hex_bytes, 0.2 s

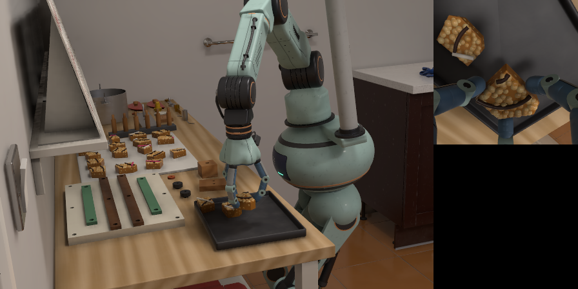R 32 489 1220, 0 100 0, 53 0 -85, 49, tips 0 -33 146, 28 16 147, -28 16 147. Base. Camera 1418, -2 28 96, 100 6 0

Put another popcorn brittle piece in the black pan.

7CE8D681E8017FF6EEC33800800800800800800800800800800800800
